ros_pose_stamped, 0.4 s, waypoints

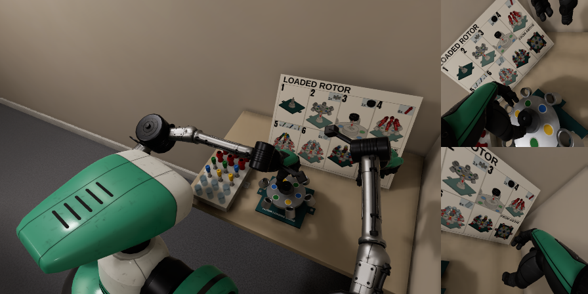R 647 -353 147, 0 -1 -100, 98 -20 0, 59, tips 15 10 124, 24 83 126, 6 84 125, -10 40 66, -21 39 59. L 569 -155 67, 0 -1 -100, -100 5 0, 48, tips 13 -10 125, 24 -73 125, 6 -73 125, -10 -40 66, -22 -39 59. Base. Camera 86 -391 806, 47 49 -73, 62 -78 -12
right_pose: {position: {x: 0.6468, y: -0.3534, z: 0.1474}, orientation: {x: 0.773, y: 0.634, z: -0.001, w: 0.002}}
right_gripper: {position: 0.0586}
right_thumb: {thumb_x: 0.0153, thumb_y: 0.0099, thumb_z: 0.1245}
right_index: {index_x: 0.0240, index_y: 0.0834, index_z: 0.1257}
right_middle: {middle_x: 0.0061, middle_y: 0.0835, middle_z: 0.1254}
right_ring: {ring_x: -0.0097, ring_y: 0.0400, ring_z: 0.0659}
right_little: {little_x: -0.0215, little_y: 0.0390, little_z: 0.0594}
left_pose: {position: {x: 0.5688, y: -0.1552, z: 0.0666}, orientation: {x: 0.690, y: -0.724, z: 0.003, w: 0.002}}
left_gripper: {position: 0.0479}
left_thumb: {thumb_x: 0.0132, thumb_y: -0.0100, thumb_z: 0.1248}
left_index: {index_x: 0.0237, index_y: -0.0730, index_z: 0.1253}
left_middle: {middle_x: 0.0063, middle_y: -0.0727, middle_z: 0.1251}
left_ring: {ring_x: -0.0097, ring_y: -0.0401, ring_z: 0.0659}
left_little: {little_x: -0.0215, little_y: -0.0394, little_z: 0.0593}
base: {forward: 0.0000, left: 0.0000, turn_left: 0.000}

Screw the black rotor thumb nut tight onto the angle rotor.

right_pose: {position: {x: 0.6475, y: -0.3535, z: 0.1468}, orientation: {x: 0.773, y: 0.634, z: -0.002, w: 0.002}}
right_gripper: {position: 0.0587}
right_thumb: {thumb_x: 0.0153, thumb_y: 0.0100, thumb_z: 0.1245}
right_index: {index_x: 0.0240, index_y: 0.0832, index_z: 0.1257}
right_middle: {middle_x: 0.0061, middle_y: 0.0834, middle_z: 0.1257}
right_ring: {ring_x: -0.0097, ring_y: 0.0400, ring_z: 0.0660}
right_little: {little_x: -0.0213, little_y: 0.0390, little_z: 0.0594}
left_pose: {position: {x: 0.5874, y: -0.1641, z: 0.0664}, orientation: {x: 0.717, y: -0.697, z: 0.001, w: 0.001}}
left_gripper: {position: 0.0331}
left_thumb: {thumb_x: 0.0136, thumb_y: -0.0254, thumb_z: 0.1239}
left_index: {index_x: 0.0237, index_y: -0.0728, index_z: 0.1252}
left_middle: {middle_x: 0.0058, middle_y: -0.0721, middle_z: 0.1246}
left_ring: {ring_x: -0.0097, ring_y: -0.0407, ring_z: 0.0654}
left_little: {little_x: -0.0213, little_y: -0.0394, little_z: 0.0590}
base: {forward: 0.0000, left: 0.0001, turn_left: 0.000}
